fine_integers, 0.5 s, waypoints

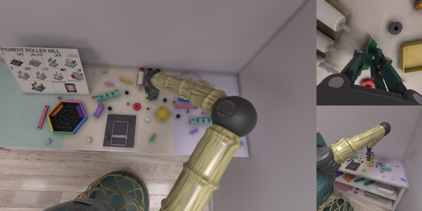R 787 -139 38, 0 0 -100, -89 -46 -1, 18. Base. Camera 367 -207 1000, 36 2 -93, 19 -98 5
78731,-13934,3786,-26800,16281,-12,1804,0,0,0

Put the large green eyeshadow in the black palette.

76457,-10385,11067,-28938,11230,-163,834,-2,0,-5
